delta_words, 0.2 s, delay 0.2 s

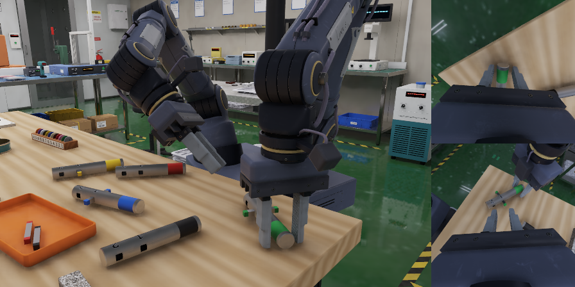R -3 196 571, 64 69 -33, -25 -21 -94, 26. L 91 267 464, 0 100 0, -97 0 -26, 40. Camera 1132, 0 27 96, 100 1 0

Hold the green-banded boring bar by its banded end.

R right 0 L away 1 close 40
